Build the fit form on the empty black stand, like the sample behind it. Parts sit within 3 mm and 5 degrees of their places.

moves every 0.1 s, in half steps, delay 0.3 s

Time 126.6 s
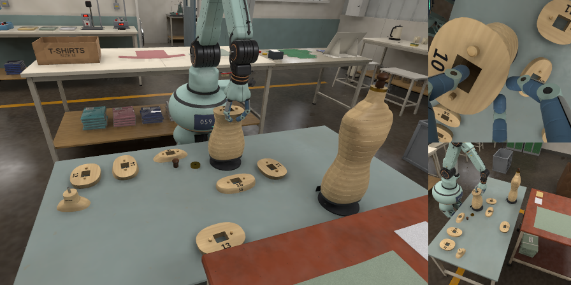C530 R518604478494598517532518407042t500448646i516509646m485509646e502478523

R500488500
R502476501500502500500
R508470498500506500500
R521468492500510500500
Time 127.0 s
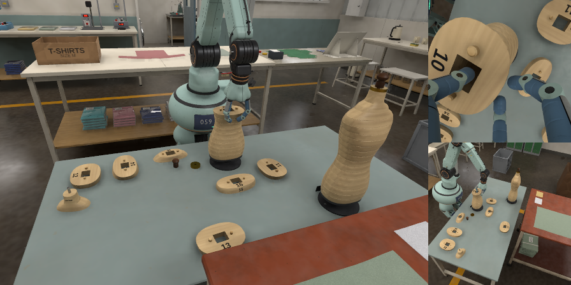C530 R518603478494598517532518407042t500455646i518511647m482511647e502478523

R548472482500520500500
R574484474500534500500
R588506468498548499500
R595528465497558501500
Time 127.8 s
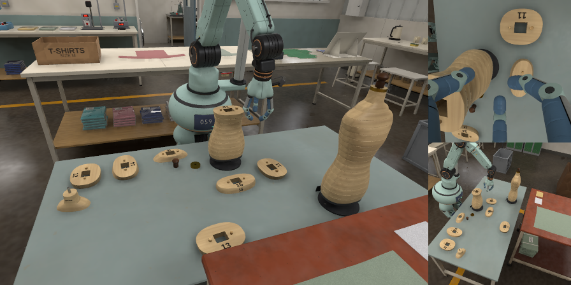C530 R540600470500599517489517402042t500455646i518511647m482511647e508481520

R524604495496570500500
R509608501496564500500
R496602507497556501500
R488590509497546501500
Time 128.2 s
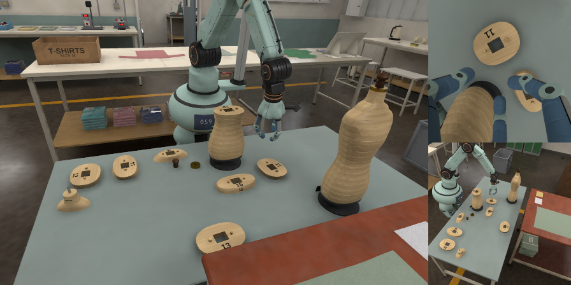C530 R552618466507599512441514421042t500455646i518511647m482511647e516490509

R486570508497532501500
R489552507497520501500
R490538506499514502500
R492528505500510500500
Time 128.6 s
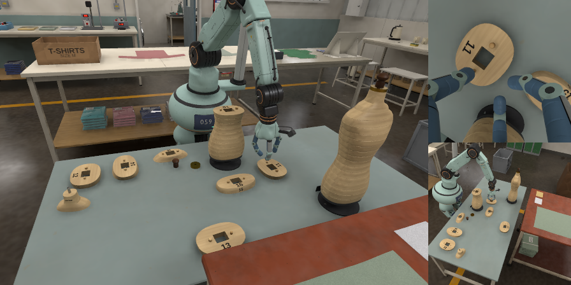C530 R551639468510599507415512449042t500455646i518511647m482511647e522500500

R496516502
hold
hold
hold
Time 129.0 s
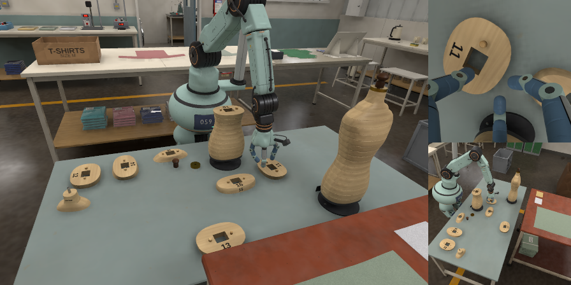C530 R550646469510599506411512457042t500455646i518511647m482511647e524505496

Rt500494500
hold
hold
hold
hold
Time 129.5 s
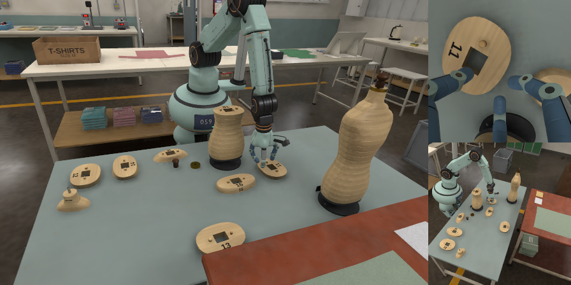C530 R549647469510599506410512457043t500454646i518511647m482511647e524506496

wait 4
R498518499
R498536499
R498542499
R500540500
R500532500
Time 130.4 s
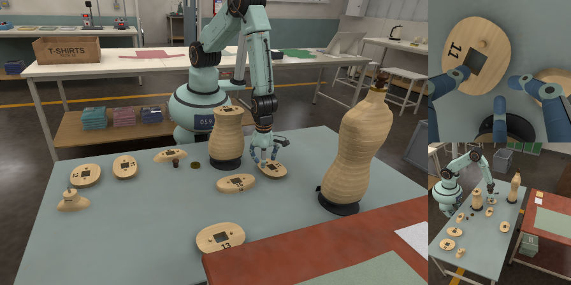C530 R549647469510599506411512457046t500449646i518511647m482511647e524507495

R500522500
R500510500
hold
hold
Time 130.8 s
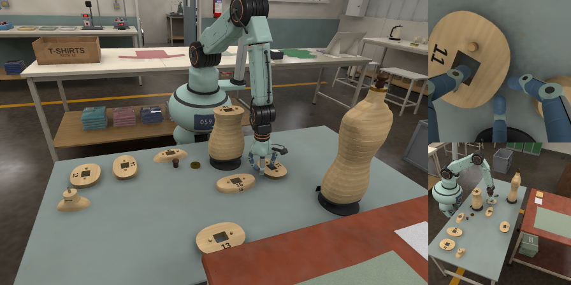C530 R549657469510599506410512457046t500449646i518511647m482511647e526513492

Rt500505500i496497500m505497500
hold
Rt500505500i496497500m505497499
Rt500505500i495497500m505497499
Rt500505500i495498500m505497500
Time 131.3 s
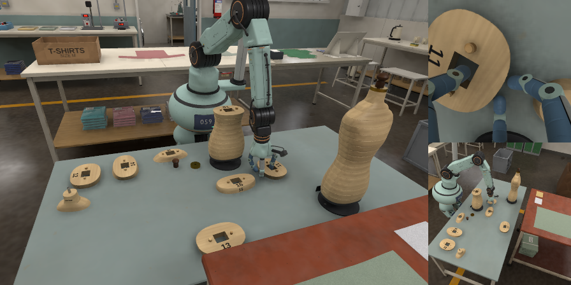C530 R549658469510599506411512457044t500450646i517510647m483510647e526514491

Rt500499500i495498500
Rt500498500i495497500m504497500
Ri495497499m500500499
Ri495497499
